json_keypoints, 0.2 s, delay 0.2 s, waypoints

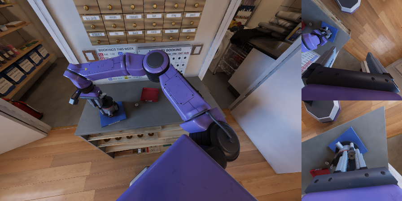R 580 -40 165, 0 0 -100, 68 73 0, 23. L 540 171 484, 0 0 -100, 0 100 0, 94. Base. Head -40 50. Camera 109 -49 631, 49 -41 -77, -64 -77 0
{"right": {"points": [579.9, -40.6, 285.2, 565.6, -56.0, 165.1, 595.0, -24.4, 165.3]}, "left": {"points": [540.2, 171.1, 603.5, 540.2, 228.0, 483.5, 540.2, 114.0, 483.5]}, "base": [0.0, 0.0, 0.000], "head": [-0.697, 0.880]}

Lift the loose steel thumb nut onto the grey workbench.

{"right": {"points": [580.7, -40.8, 289.2, 581.9, -50.2, 169.2, 579.1, -30.2, 169.3]}, "left": {"points": [539.7, 171.3, 603.8, 539.7, 228.3, 483.8, 539.7, 114.3, 483.8]}, "base": [-0.3, 0.0, 0.000], "head": [-0.695, 0.880]}
